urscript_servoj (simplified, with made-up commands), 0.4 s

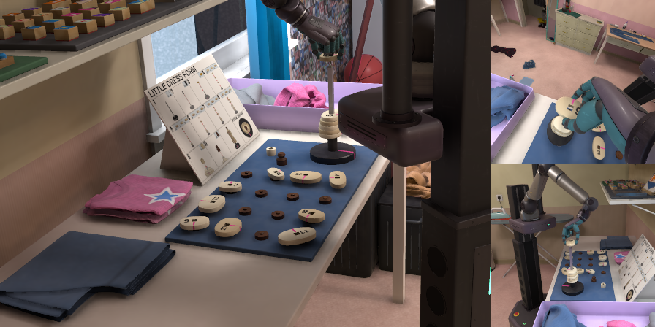R joints -3 46 11 79 136 -85 -6, 577 -49 311, 28 -30 -91, -73 -69 0, 27, tips 15 16 124, 15 73 126, 7 44 65, -10 41 59, -21 41 53. Torso joints 793. Base. Camera -1131 863 783, 87 -33 -37, -38 -92 -7
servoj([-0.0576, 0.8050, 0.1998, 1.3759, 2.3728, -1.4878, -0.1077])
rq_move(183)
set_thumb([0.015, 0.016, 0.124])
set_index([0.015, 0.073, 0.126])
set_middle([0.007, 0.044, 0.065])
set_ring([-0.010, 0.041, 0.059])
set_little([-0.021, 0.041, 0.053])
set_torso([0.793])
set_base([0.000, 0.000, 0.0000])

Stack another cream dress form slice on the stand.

servoj([-0.0584, 0.8748, 0.1935, 1.3841, 2.3603, -1.4332, -0.0543])
rq_move(222)
set_thumb([0.015, 0.023, 0.123])
set_index([0.016, 0.066, 0.124])
set_little([-0.021, 0.040, 0.054])
